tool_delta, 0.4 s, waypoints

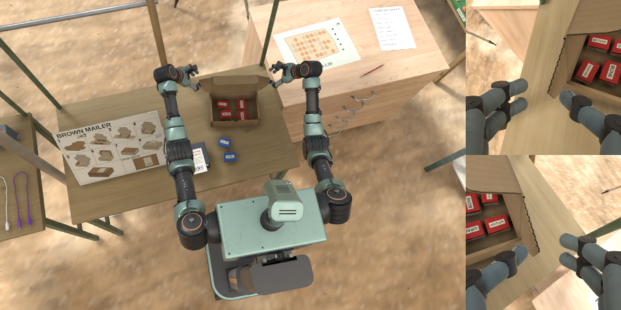R 260 1396 859, -53 78 33, 27 -21 94, 34, tips 0 -25 145, 12 25 147, -12 25 147. L -82 1396 833, 47 78 41, 41 22 -88, 34, tips 0 26 146, 12 -25 147, -12 -25 147. Base. Camera 1601, 6 95 32, 100 -6 0

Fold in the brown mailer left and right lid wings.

R500484535500500500501t500500500i500500500m500500500 L500518536500500500501t500499500i500500500m500500500
